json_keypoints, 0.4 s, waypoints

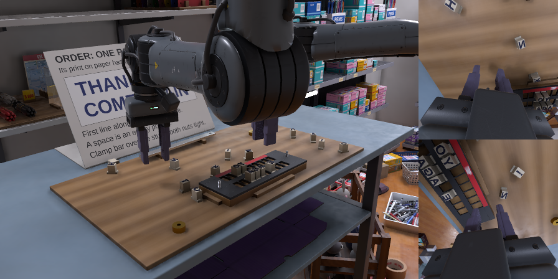R 272 -91 875, 0 0 -100, 97 -25 0, 32. L 370 145 875, 1 0 -100, -38 -93 0, 32. Base. Camera -245 574 1177, 68 -65 -34, -70 -72 -3
{"right": {"points": [272.1, -91.2, 995.1, 246.8, -84.2, 875.2, 297.3, -97.1, 875.1]}, "left": {"points": [369.2, 145.4, 995.0, 360.2, 121.4, 874.9, 380.0, 169.6, 875.1]}, "base": [0.0, 0.0, 0.000]}

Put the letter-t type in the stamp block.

{"right": {"points": [300.7, -214.7, 994.0, 278.4, -201.3, 874.0, 323.1, -228.2, 874.0]}, "left": {"points": [310.9, 124.1, 985.5, 307.6, 98.6, 865.4, 313.9, 150.4, 865.6]}}
